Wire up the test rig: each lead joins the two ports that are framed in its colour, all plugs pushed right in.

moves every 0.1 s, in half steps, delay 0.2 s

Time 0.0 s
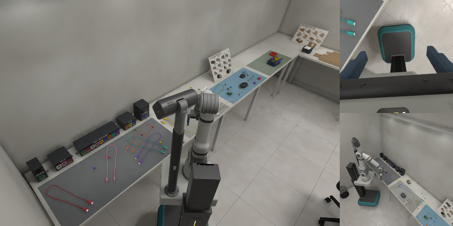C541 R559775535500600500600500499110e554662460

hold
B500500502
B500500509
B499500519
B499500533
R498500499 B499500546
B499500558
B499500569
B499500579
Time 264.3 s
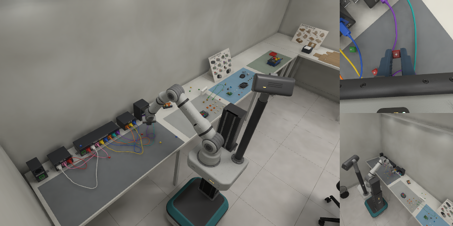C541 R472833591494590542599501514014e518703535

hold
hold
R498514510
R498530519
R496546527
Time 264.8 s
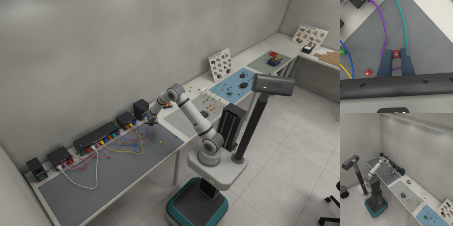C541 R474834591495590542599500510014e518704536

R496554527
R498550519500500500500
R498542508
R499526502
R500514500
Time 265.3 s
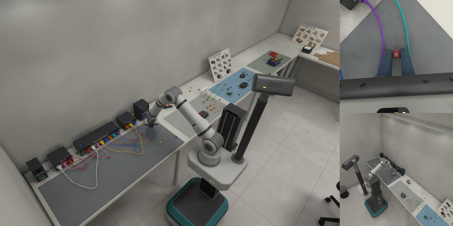C541 R474845597495591542599500510014e514714542

hold
R500502500
hold
hold
R500500500499498497510
R501498498499498497508
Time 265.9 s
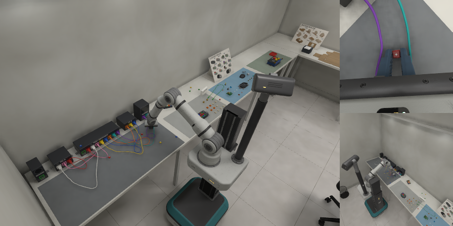C541 R474848597495590542599500510014e514716542

R501478498500498500500
R501454498499496502500
R505426509500482500500
R509412519500468500500
R510414527500462500500
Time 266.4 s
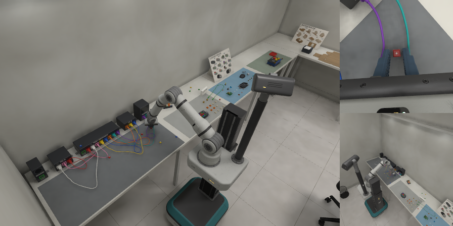C541 R474840597493591542599500517022e517709541

R512426527500460500500
R510434527500460500503
R511440525500464500500
R511444525501466498500
R507446523501466498500
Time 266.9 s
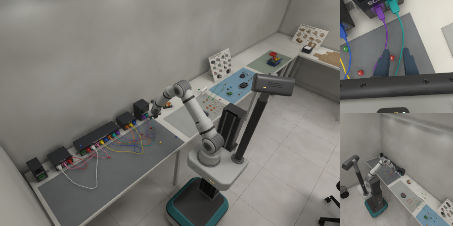C541 R477821604480591537588500548025e530696540

R510446522500466500500
R513446524500462500500
R515446525500458500500
R518448524500454500503
R528456522500446500500
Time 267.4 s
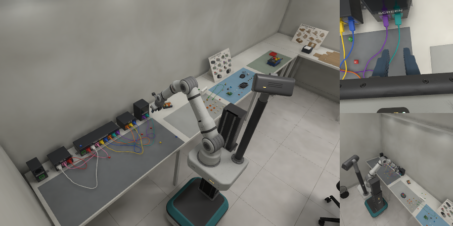C541 R480807610469591529568500574025e540690540

R537464519500438500500
R543482516500436500500
R550498512501436498500
R554514507501434498500
R560524504500434500500
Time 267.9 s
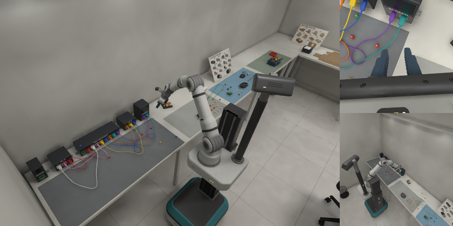C541 R488799614459591512527500596028e548689544

R564536499498436499500
R568544496498436499500
R571554495501436498500
R574562492500436500500
R577570491500436500500
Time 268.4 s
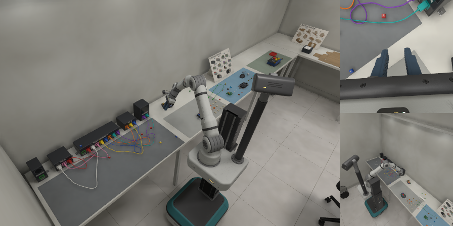C541 R506809614461591485465500594028e555697557

R578576490500438500500
R576576489501442498500
R568570487501448498500
R553554491500460500500
R533536495500474500500
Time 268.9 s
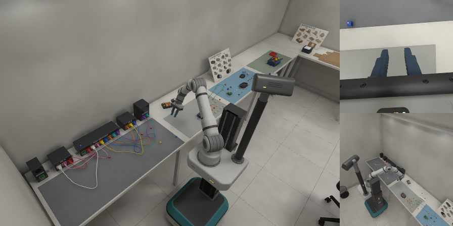C541 R525828612474591467422500563028e559710568

R517516497
hold
R500500500
hold
hold
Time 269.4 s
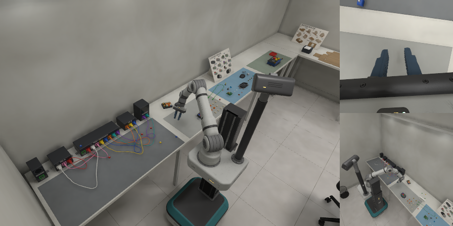C541 R530832611478591464415500553028e560713570

B497500500
B494500500
B490500500
B487500500
B483500500
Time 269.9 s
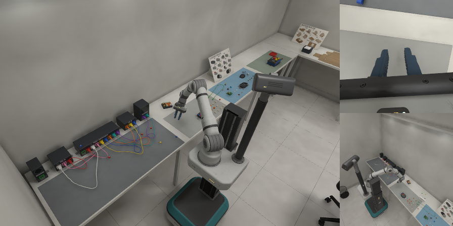C541 R531833613478591464415500553028e562713571

B480500500
B476500500
B472500499
B469500499
B467500499
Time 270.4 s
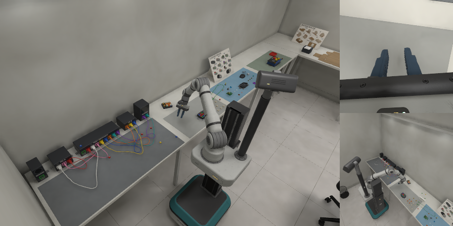C541 R539833621478591464415500553028e569713579

B464500499
B461500499
B458500499
B456500498
B455500498
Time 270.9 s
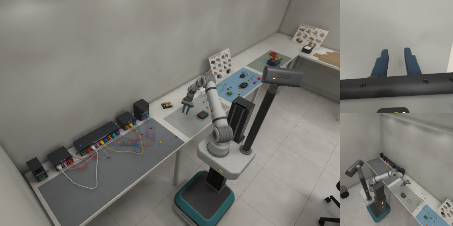C541 R553833635478591464415500553028e583713593

B453500498
B451500498
B450500498
B449501497
B449501497
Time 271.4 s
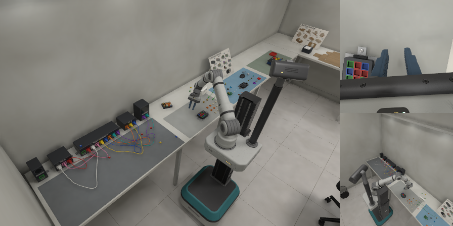C541 R570833652478591464415500553028e600713611

B449501498
B448501500
B448501500
B449501500
B449501501
